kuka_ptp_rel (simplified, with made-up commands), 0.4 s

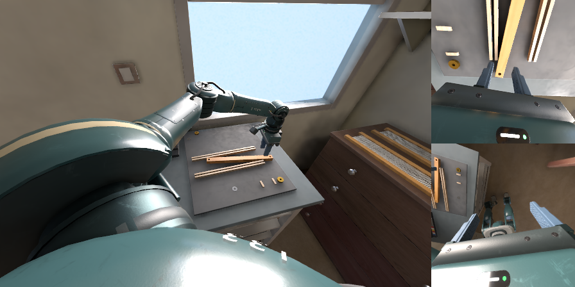R joints 149 31 -117 92 -41 97 -128, 391 -146 472, 0 0 -100, 0 -100 0, 110. L joints 86 32 -104 61 -86 74 -10, 584 258 78, 0 1 -100, 63 77 1, 40. Torso joints 459. Base. Head 47 42. Camera 86 61 554, 51 54 -67, 73 -68 0

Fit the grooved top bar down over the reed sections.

R: PTP_REL {A1 0.08, A2 -0.10, A3 0.07, A4 -0.55, A5 0.11, A6 0.43, A7 -0.24}
L: PTP_REL {A1 2.87, A2 16.03, A3 -4.22, A4 19.65, A5 -2.47, A6 -3.01, A7 3.53}
SET_torso({t1 -2.9})
